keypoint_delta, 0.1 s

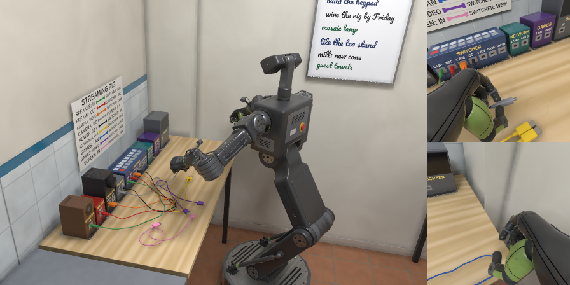R 152 869 2162, -40 88 -26, -51 2 86, 11, tips 17 29 106, 17 65 108, 6 44 74, -10 41 66, -21 39 59. L -142 956 1721, 4 88 47, 96 11 -27, 1, tips 18 -34 106, 19 -55 108, 7 -45 62, -10 -43 55, -22 -42 50. Base. Camera 1826, 2 42 91, 100 -4 0

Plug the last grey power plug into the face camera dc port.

R500500500502500497498500505t500500500i500500500m500500500r500500500l499500500 L493498488473500502480500494t502484491i504517489m500501500r500500500l501501501 B500500500
